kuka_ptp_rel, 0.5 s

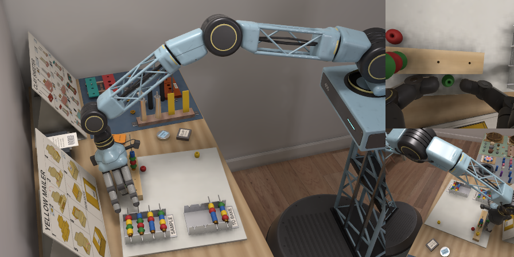R joints 8 76 21 51 -11 71 -88, 882 60 27, -26 18 -95, -3 98 20, 31, tips 0 -29 158, 30 124 158, 0 26 160, -30 125 157. Torso joints 585. Camera 841 1237 1228, -12 -76 -63, -99 16 0

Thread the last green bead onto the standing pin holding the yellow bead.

PTP_REL {A1 -0.09, A2 0.48, A3 -0.05, A4 -0.43, A5 -0.03, A6 -0.05, A7 -0.07}
GRIP(23.2)
SET_thumb({thumb_x 0.0, thumb_y 5.2, thumb_z -0.4})
SET_middle({middle_x 0.0, middle_y -5.1, middle_z 0.1})
